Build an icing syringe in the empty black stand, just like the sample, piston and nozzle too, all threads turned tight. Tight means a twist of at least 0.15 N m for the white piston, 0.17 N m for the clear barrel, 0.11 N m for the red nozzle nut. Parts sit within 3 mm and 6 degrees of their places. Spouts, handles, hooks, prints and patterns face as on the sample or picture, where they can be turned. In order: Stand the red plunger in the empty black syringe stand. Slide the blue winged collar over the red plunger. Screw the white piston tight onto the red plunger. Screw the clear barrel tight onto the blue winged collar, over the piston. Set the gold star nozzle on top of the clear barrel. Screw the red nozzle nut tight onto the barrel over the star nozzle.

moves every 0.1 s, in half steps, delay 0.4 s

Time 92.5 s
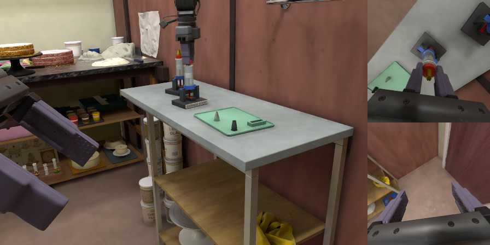C519 R477534312573568503505498400094e447441257 L503543541500600500559500581027e436442542

L500500500500604500500e506486500
L500500500500604500500
L500500500500602500500
L499500498502602499500
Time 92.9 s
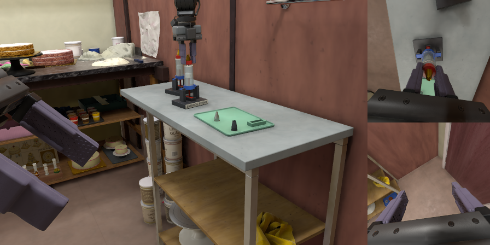C519 R477534312573568503505498400094e447441257 L503543541500600500599500516027e437441542

L500500500502602499500
L501500502500602500500e510484499
L500500500500602500500
L500500500500602500500
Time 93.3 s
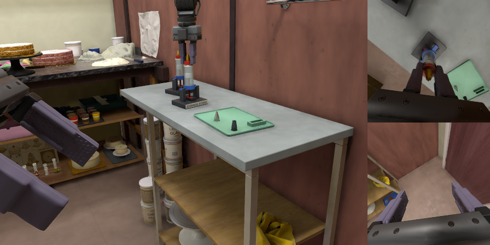C519 R477534312573568503505498400094e447441257 L503544541500600500581500441027e438439542

L500502500500604500500
L500500500500604500500
L500500500500602500500
L500500500500602500500
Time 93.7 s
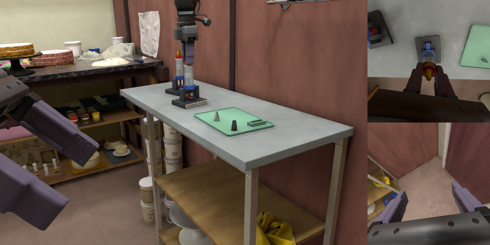C519 R477534312573568503505498400094e447441257 L503544541500600500516500401027e439436541

L500500500500602500500e508484497
L500500500500602500500
L500500500500600500500
L500500500500586500500
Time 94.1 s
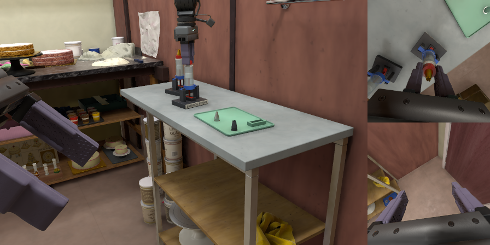C519 R477534312573568503505498400094e447441257 L503544541500600500441500419027e440434541

L500500500500566500500
L500500500500536500500
hold
hold
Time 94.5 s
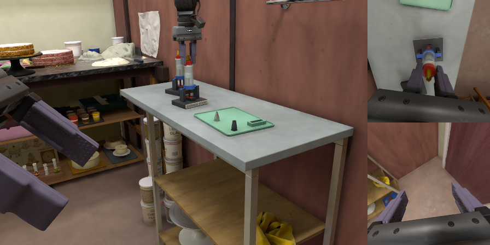C519 R477534312573568503505498400094e446441257 L503544541500600500402500479027e442431541

L500500500500500500508
hold
hold
hold
L500500500500496500500
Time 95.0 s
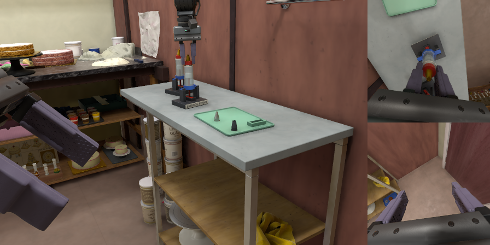C519 R477534312573568503505498400094e446441257 L503544541500600500400500495027e442431541

L500500500500474500500
L500500500500448500500
L500500500500422500500
L500500500500406500500e496506501
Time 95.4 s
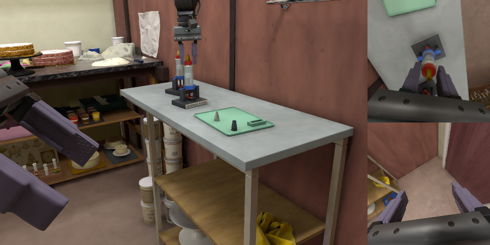C519 R477534312573568503505498400094e446441257 L503544541500600500400500494035e442431541

L500500500500400500500
L500500500500398500500
L498500501500396500500
L500500500500396500500
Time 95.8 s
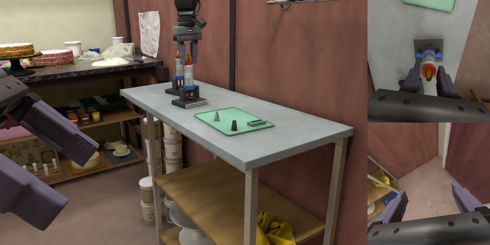C519 R477534312573568503505498400094e446441257 L503544541500600500413500451035e441433541

L500500500500398500500
L500500500500398500500
L500500500500398500500e498506501
L500500500500398500500
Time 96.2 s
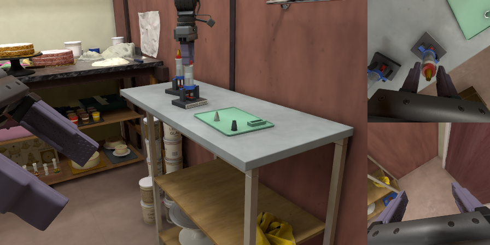C519 R477534312573568503505498400094e446441257 L503544541500600500483500401035e440436541

L502500499500398500500
L500502500500396500500
L500500500500396500500
L500500500500398500500
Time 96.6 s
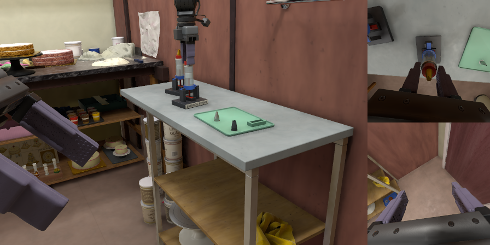C519 R477534312573568503505498400094e447441257 L503544541500600500557500418035e439438541

L498500501500398500500e498504501
L500500500500398500500
L502498499500398500500
L500500500500398500500
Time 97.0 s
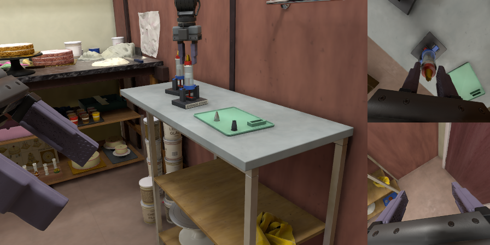C519 R477534312573568503505498400094e447441257 L503544541500600500598500483035e437441542

L498500501500398500500
L500500500500398500500
L500500500500398500500e500502500
L500500500498398501500
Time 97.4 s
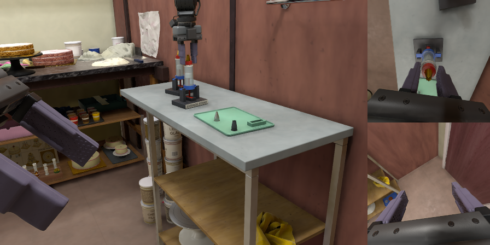C519 R477534312573568503505498400094e447441257 L503544541500600500582500557035e437442542

L500500500500396500500
L500502500500396500500
L502500499500398500500
L500500500500398500500
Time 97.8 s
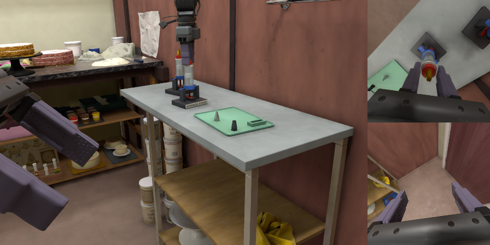C519 R477534312573568503505498400094e447441257 L503544541500600500518500598035e436444541

L500500500500398500500
L500500500500400500500e500500500
L500500500500414500500
L500500500500434500500
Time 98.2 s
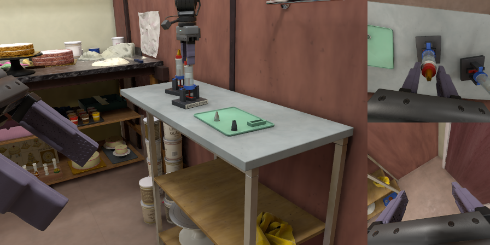C519 R477534312573568503505498400094e447441257 L503544541500600500443500582035e435446541

L498500501500464500500
hold
L500500500
L500500500500500500492
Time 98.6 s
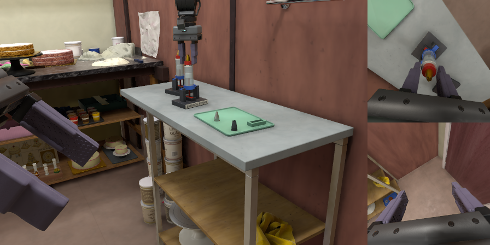C519 R477534312573568503505498400094e447441257 L503544541500600500405500531035e435447541

hold
hold
hold
hold
L500500500500500500497
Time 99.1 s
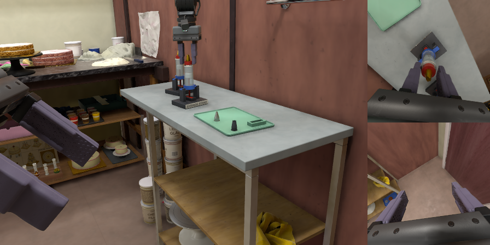C519 R477534312573568503505498400094e447441257 L503544541500600500403500526035e435447541

hold
L500500500500500500496
L500500500500500500509
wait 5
L500500500500526500500
L500500500500556500500
L500500500500578500500
L500500500500594500500
L500500500500602500500
